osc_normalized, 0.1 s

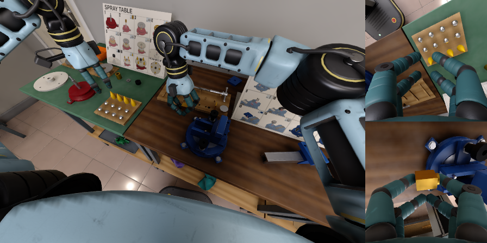R 403 64 109, -17 -18 -97, -22 -95 22, 26, tips 18 -22 130, 19 20 130, -19 7 126, -19 -7 126. L 399 350 181, 0 0 -100, 62 79 0, 16, tips 19 17 131, 19 -16 131, -19 -16 131, -19 16 131. Base. Camera 123 16 456, 55 10 -83, 19 -98 0

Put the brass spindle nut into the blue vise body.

[-0.072, -0.094, 0.011, -0.013, 0.007, 0.000, 0.80, 0.000, 0.000, 0.000, 0.000, 0.000, 0.000, 0.000, 0.000, 0.000, 0.000, 0.000, 0.000, 0.000, 0.000, 0.000, 0.000, 0.000, 0.000, 0.71, 0.000, 0.000, 0.000, 0.000, 0.000, 0.000, 0.000, 0.000, 0.000, 0.000, 0.000, 0.000, 0.000, 0.000, 0.000]
